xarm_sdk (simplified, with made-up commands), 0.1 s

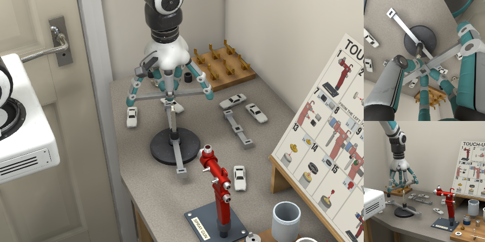R 456 32 167, 0 1 -100, 34 94 1, 20, tips 0 -19 146, 90 -29 145, 11 14 146, -10 14 146, -89 -29 145. Base. Camera 68 -989 1030, 28 70 -66, 91 -41 -4
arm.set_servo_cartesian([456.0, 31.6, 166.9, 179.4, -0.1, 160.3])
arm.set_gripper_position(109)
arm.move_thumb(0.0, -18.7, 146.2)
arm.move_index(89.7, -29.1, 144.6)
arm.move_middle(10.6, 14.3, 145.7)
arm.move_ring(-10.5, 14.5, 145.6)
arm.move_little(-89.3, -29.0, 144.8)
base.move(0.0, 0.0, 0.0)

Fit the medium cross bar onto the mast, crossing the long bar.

arm.set_servo_cartesian([455.8, 16.9, 168.2, 179.9, -0.2, 163.3])
arm.set_gripper_position(30)
arm.move_thumb(0.0, -7.7, 140.5)
arm.move_index(89.3, -29.0, 144.7)
arm.move_middle(8.1, 7.1, 142.5)
arm.move_ring(-8.3, 6.8, 141.8)
arm.move_little(-89.0, -28.9, 144.9)
base.move(0.0, -0.1, 0.0)
